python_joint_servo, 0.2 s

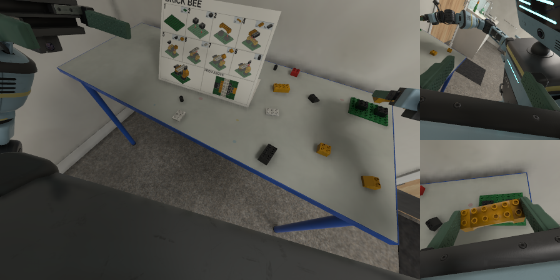R joints 124 63 -102 90 -138 37 61, 713 -442 116, 83 -8 -55, -10 -100 0, 94. L joints 68 52 2 118 -36 78 -18, 377 223 362, -16 -98 -7, -94 13 33, 110. Torso joints 315. Base. Camera 210 18 451, 52 14 -84, 26 -97 0
right.servo_j([2.156, 1.092, -1.781, 1.563, -2.407, 0.645, 1.071])
right.gripper.move(0.094)
left.servo_j([1.189, 0.908, 0.029, 2.056, -0.626, 1.364, -0.322])
left.gripper.move(0.110)
torso.move(0.315)
base.move(0.000, 0.000, 0.000)

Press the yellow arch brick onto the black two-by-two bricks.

right.servo_j([2.082, 0.990, -1.760, 1.444, -2.535, 0.719, 1.249])
right.gripper.move(0.084)
left.servo_j([1.185, 0.907, 0.030, 2.056, -0.626, 1.364, -0.323])
